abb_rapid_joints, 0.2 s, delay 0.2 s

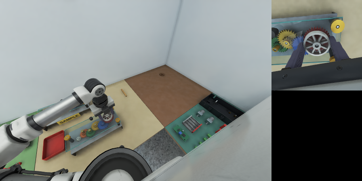R joints -68 94 81 137 81 93 97, 565 -1 111, 0 0 -100, 25 -97 0, 56. Torso joints 560. Base. Camera 243 -35 594, 64 -31 -71, -43 -90 0
MoveAbsJ [-68.4,93.8,81.5,136.9,81.0,93.2,96.5], vmax, fine, tool0;
g_MoveTo 56.3;
Set_torso [560.0];
Set_base [0.0,0.0,0.0];

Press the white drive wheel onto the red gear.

MoveAbsJ [-68.5,93.4,82.7,137.1,82.2,92.8,96.5], vmax, fine, tool0;
g_MoveTo 46.3;
Set_base [0.1,0.1,0.0];
